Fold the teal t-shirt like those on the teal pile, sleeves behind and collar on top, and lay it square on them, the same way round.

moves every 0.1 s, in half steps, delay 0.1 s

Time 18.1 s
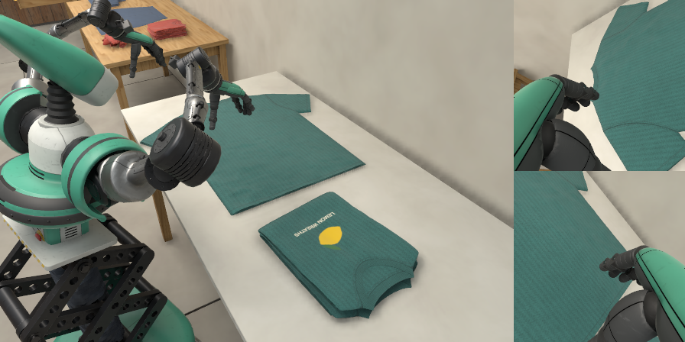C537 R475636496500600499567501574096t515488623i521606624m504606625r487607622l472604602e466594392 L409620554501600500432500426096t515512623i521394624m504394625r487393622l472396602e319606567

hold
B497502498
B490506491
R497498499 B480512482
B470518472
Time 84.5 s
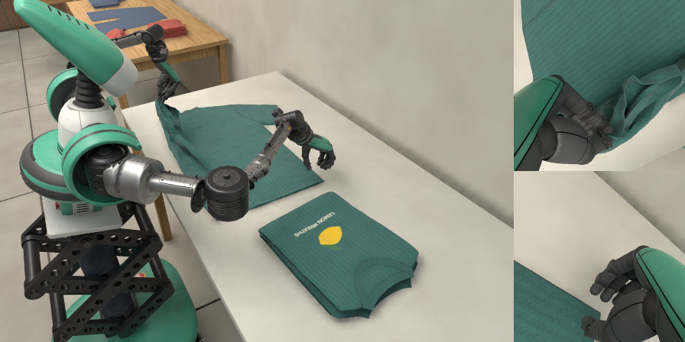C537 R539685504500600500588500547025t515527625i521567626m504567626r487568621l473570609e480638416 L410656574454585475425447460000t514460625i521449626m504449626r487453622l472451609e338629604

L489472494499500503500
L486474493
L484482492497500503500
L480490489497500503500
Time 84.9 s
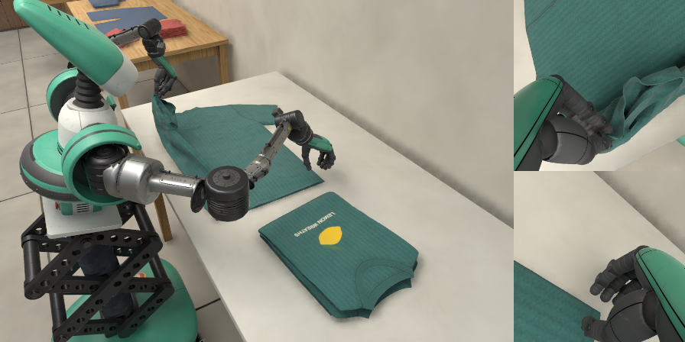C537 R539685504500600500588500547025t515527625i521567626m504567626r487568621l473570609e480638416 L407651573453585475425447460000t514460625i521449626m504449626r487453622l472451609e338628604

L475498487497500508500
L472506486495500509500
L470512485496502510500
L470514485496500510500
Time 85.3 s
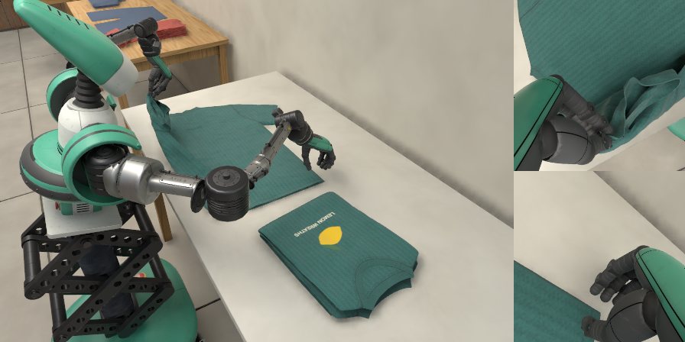C537 R539685504500600500588500547025t515527625i521567626m504567626r487568621l473570609e480638416 L403650571449582473428443461000t514460625i521449626m504449626r487453622l472451609e336628604

L471516484495500509500
L475516487494500507500
L478518490496500506500
L481518491498500505500
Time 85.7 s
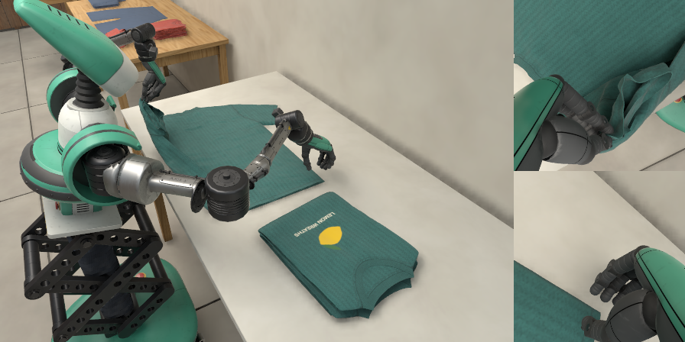C537 R539685504500600500588500547025t515527625i521567626m504567626r487568621l473570609e480638416 L397654567444578470431437464000t514460625i521449626m504449626r487453622l472451609e332630602

L485518491
L488518492499500503500
L489516494499500503500
L491512495
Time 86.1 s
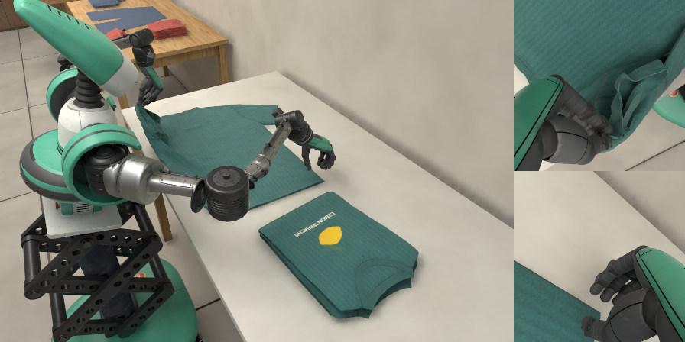C537 R539685504500600500588500547025t515527625i521567626m504567626r487568621l473570609e480638416 L394658566442576469433435464000t514460625i521449626m504449626r487453622l472451609e329631601

L495506498
hold
hold
hold
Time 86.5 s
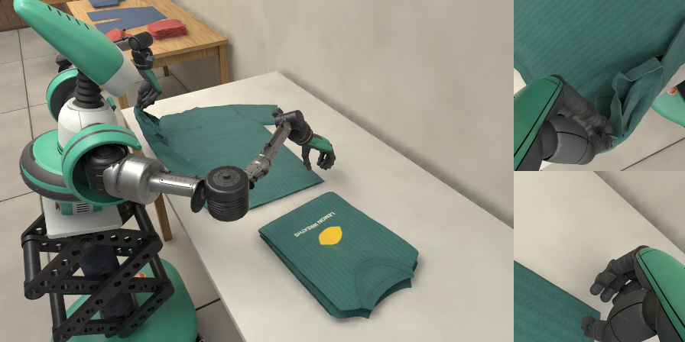C537 R539685504500600500588500547025t515527625i521567626m504567626r487568621l473570609e480638416 L393659565442576469433434465000t514460625i521449626m504449626r487453622l472451609e328632601

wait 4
L508496503
L516494506
L523492512502500499500
L525492513501500497500
L528492514501500497500
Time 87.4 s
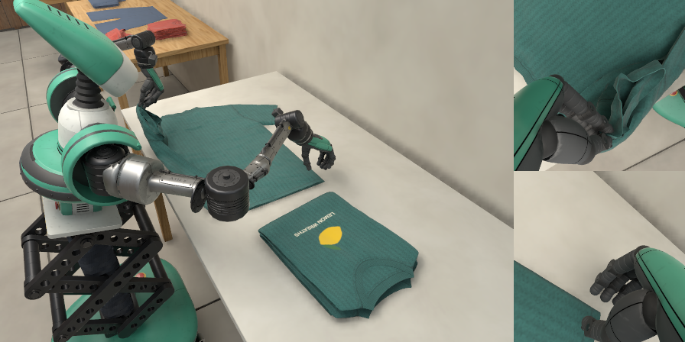C537 R539685504500600500588500547025t515527625i521567626m504567626r487568621l473570609e480638416 L396658567442576470433435464000t514460625i521449626m504449626r487453622l472451609e332631602

L530494515501500497500
L534496518501500497500
L536496519501500497500e525490509
L539498520e528488510
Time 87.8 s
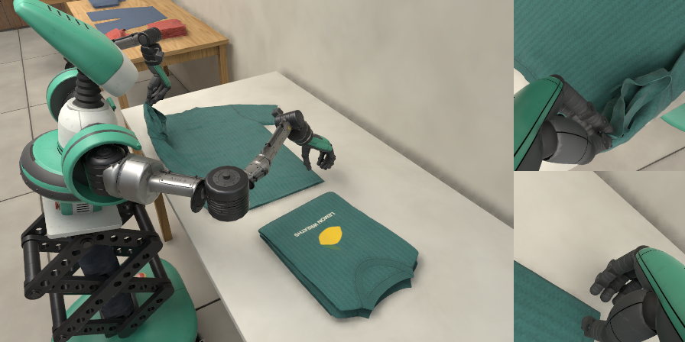C537 R539685504500600500588500547025t515527625i521567626m504567626r487568621l473570609e480638416 L402657570444577470432436464000t514460625i521449626m504449626r487453622l472451609e336630604

L540498522e530490509
L542504522e534492509
L544508523e535492507
L547516524
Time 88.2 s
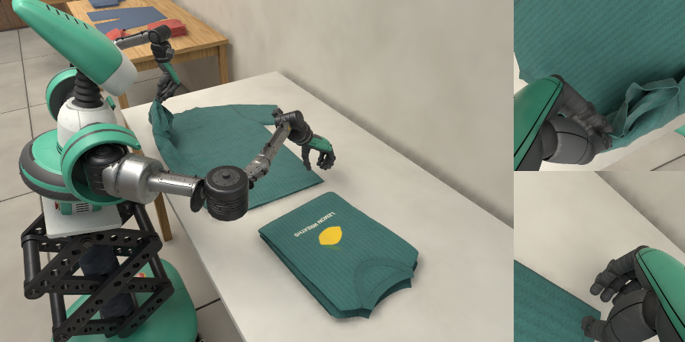C537 R539685504500600500588500547025t515527625i521567626m504567626r487568621l473570609e479637416 L411657575444577470432436464000t514460625i521449626m504449626r487453622l472451609e344627605

L547522524501500502500
L544526523
L544528523
L542532522498500501500
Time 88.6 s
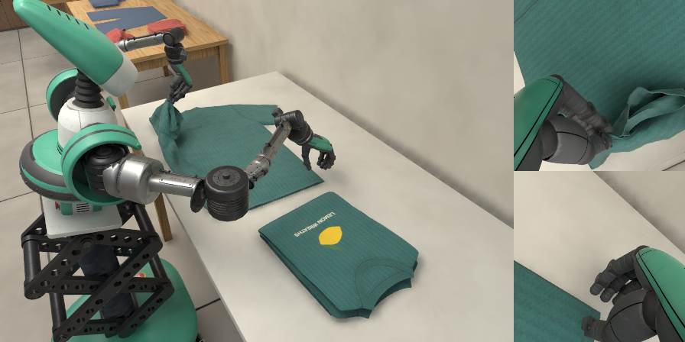C537 R539685504500600500588500547025t515527625i521567626m504567626r487568621l473570609e479637416 L420662580443576470433436464000t514460625i521449626m504449626r487453622l472451609e352627606

L538532519
L536536518
L533538517501500502500
L530538515
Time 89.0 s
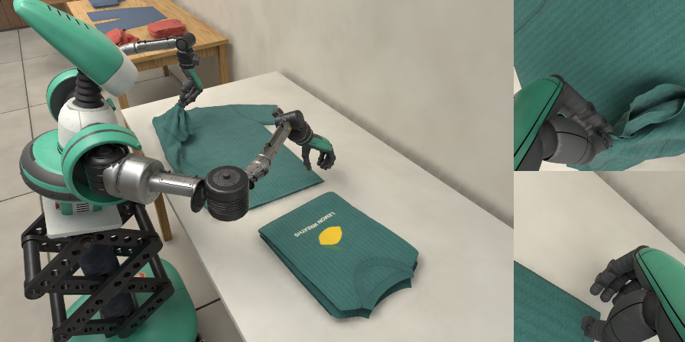C537 R539685504500600500588500547025t515527625i521567626m504567626r487568621l473570609e480637416 L428669584442576469433435465000t514460625i521449626m504449626r487453622l472451609e358629607

L525536513
L522534510500500500500
L516532508498500501500
L514530507
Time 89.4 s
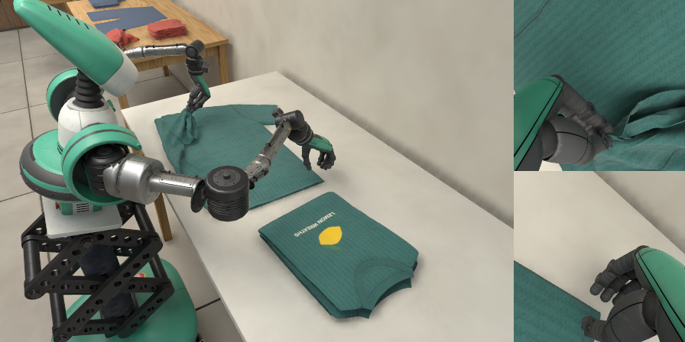C537 R539685504500600500588500547025t515527625i521567626m504567626r487568621l473570609e480637416 L433676586441575469434434465000t514460625i521449626m504449626r487453622l472451609e362630607

L513528505e513500499
L510526504501500502500
L510522504
L506520504499500503500
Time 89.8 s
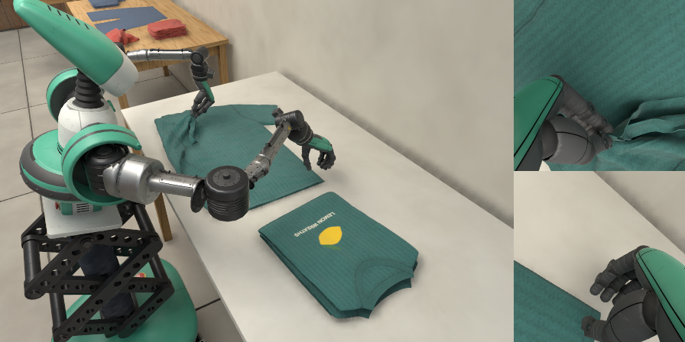C537 R539685504500600500588500547025t515527625i521567626m504567626r487568621l473570609e480637416 L436682587440574469435433465000t514460625i521449626m504449626r487453622l472451609e364631607

L505518502
L503516501
L503514501
hold
